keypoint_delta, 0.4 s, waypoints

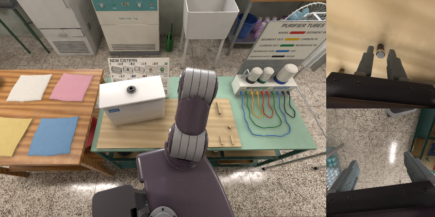R 417 544 -280, 0 100 0, -24 0 97, 94. L 122 937 413, 0 100 0, -99 0 -13, 30. Base. Head 76 60. Camera 995, 0 86 50, 100 0 0

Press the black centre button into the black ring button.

R500500500 L500500500530500505471500497 B500500500
